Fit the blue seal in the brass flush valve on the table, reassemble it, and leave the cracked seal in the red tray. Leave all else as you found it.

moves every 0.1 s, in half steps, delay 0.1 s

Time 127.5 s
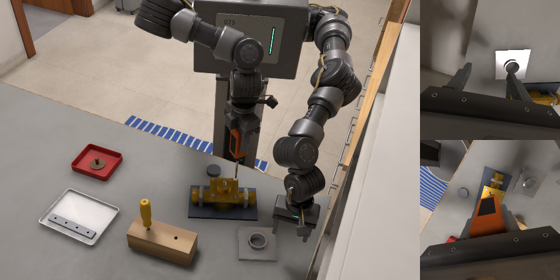C542 R528708475500600500547500412042e472619494 L562739417500600501405500530072e586652474

R502514511
hold
hold
hold
R500504502
R500510500
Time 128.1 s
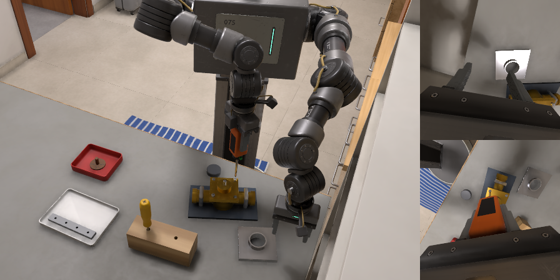C542 R528711476500600500546500411042e472620493 L562739417500600501405500530072e586652474

R500516500
R498518500
R500516500
R500518500
hold
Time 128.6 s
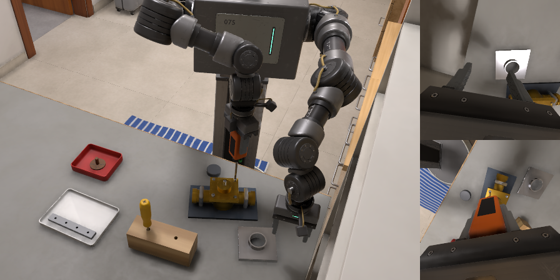C542 R528713476500600500546500411042e473622492 L562739417500600500405500530072e586652474

R498520500
hold
hold
hold
hold
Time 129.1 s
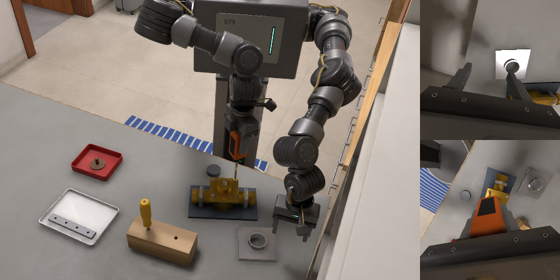C542 R528713476500600500546500411042e473622492 L562739417500600500405500530072e586652474

hold
R498520498
hold
R500520500
R500520500
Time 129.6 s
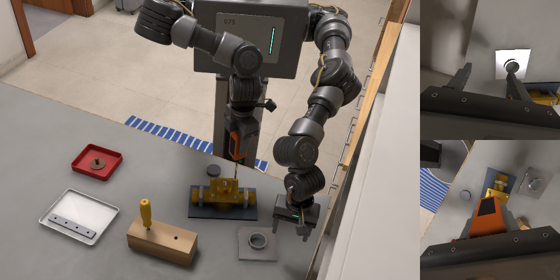C542 R528714476500600500546500411042e473622492 L562739417500600500405500530072e586652474

hold
R498520500
hold
R498520500
hold
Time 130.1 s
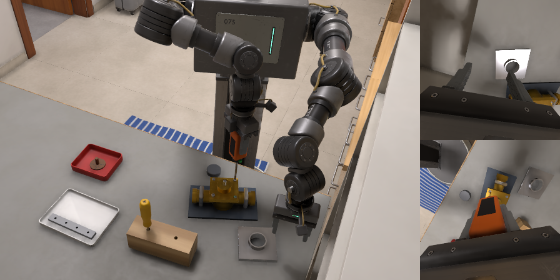C542 R528714476500600500546500411042e473622492 L562739417500600500405500530072e586652474

hold
hold
R500520500
hold
hold
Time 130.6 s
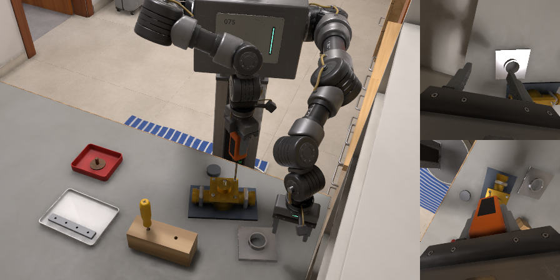C542 R528714476500600500546500411042e473623492 L562739417500600500405500530072e586652474

hold
hold
hold
R498516500
hold
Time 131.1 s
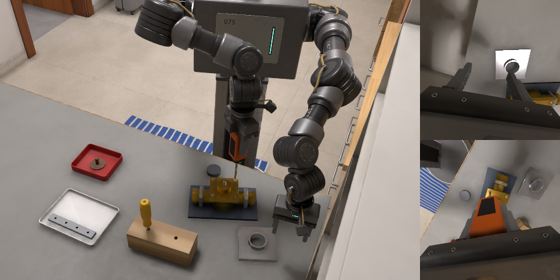C542 R528715476500600500547500412042e473623492 L562739417500600500405500530072e586652474

hold
hold
hold
hold
R498508498
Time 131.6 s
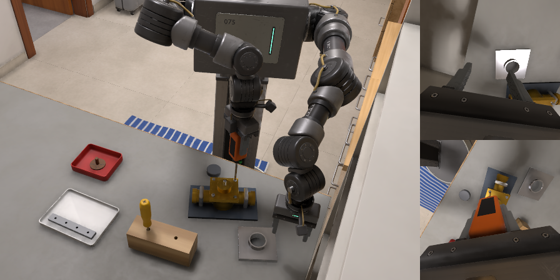C542 R528715476500600500548500412042e473623492 L562739417500600500405500530072e586652474

R498500500
R498498500500496500500
R500492500500490500500
R500480500500490500500
R496468499
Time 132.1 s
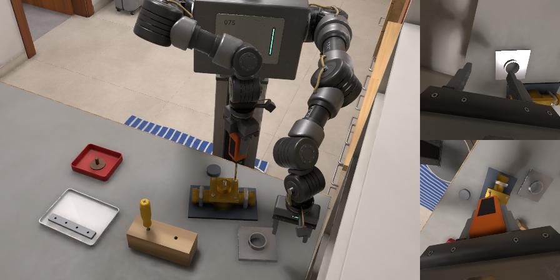C542 R528713476500600500552500414042e472622493 L562739417500600501405500530072e586652474

R479466495500500500500
R458472488500504500500
R435484471500506500500
R423492452498508500500
R435498436498508500500
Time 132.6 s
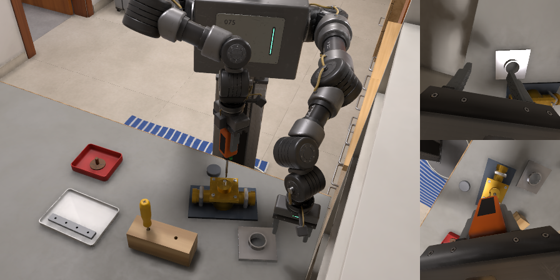C542 R514708468501600500548499412042e463619495 L562739417500600501405500530072e586652474

R458500433500506500500
R482510453
R495516476500502502500
R499514494
hold
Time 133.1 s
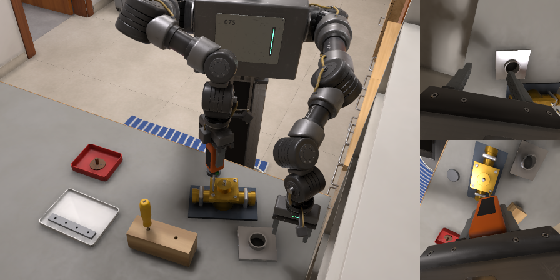C542 R510711459500600500546500411042e462622493 L562739417500600501405500530072e586652474

hold
hold
hold
hold
R502502500
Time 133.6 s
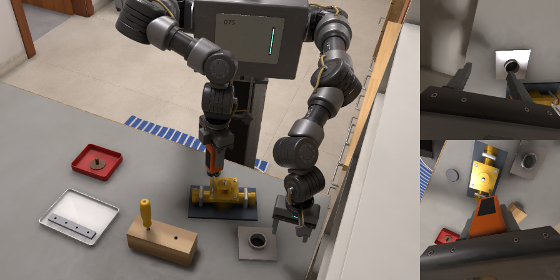C542 R510711459500600500546500411042e462622493 L562739417500600501405500530072e586652474

R502508500
R502514500
R500516500
R500516500
R500518502
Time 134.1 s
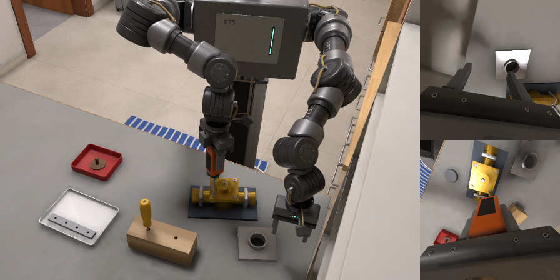C542 R511713459500600500546500411042e462623492 L562739417500600501405500530072e586652474

hold
hold
R498520498
hold
hold
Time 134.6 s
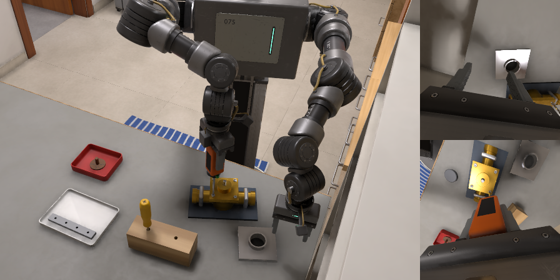C542 R511713460500600500546500411042e462623492 L562739417500600500405500530072e586652474

hold
hold
R498520500
hold
hold
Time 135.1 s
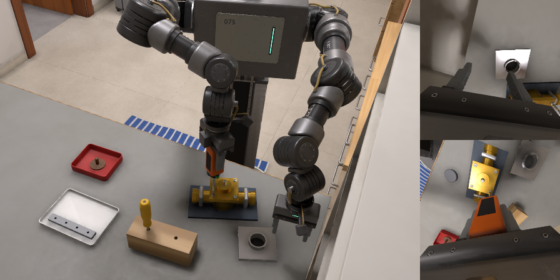C542 R511714460500600499546500411042e462624492 L562739417500600500405500530072e586652474

hold
R498520498
hold
hold
R500520500
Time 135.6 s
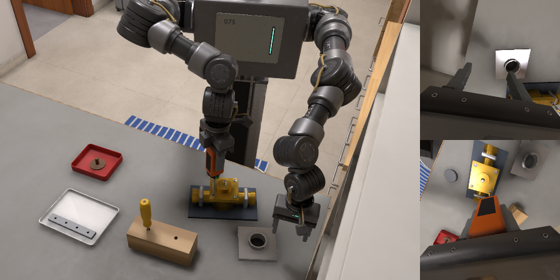C542 R511714460500600500546500411042e462624492 L562739417500600500405500530072e586652474

hold
hold
hold
R498520500500500498500
hold
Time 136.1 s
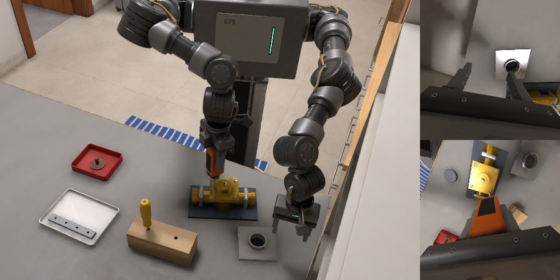C542 R511714460500600499546499411042e462624492 L562739417500600500405500530072e586652474

hold
hold
hold
hold
hold
